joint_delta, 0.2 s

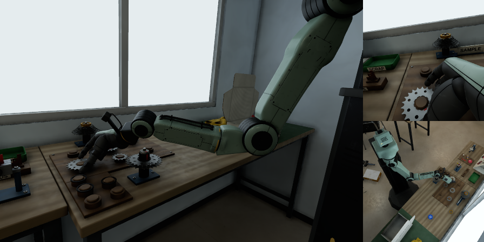R joints -67 15 83 -20 -46 81, 369 633 24, -8 68 -73, 99 13 1, 65, tips 19 -1 149, 19 113 150, 8 52 90, -14 49 79. Torso joints 642. Base. Camera -327 555 331, 91 -35 -23, -34 -94 6

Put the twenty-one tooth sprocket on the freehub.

R501499495498506503499t500500500i500499500m500500500r500500500 B500500500
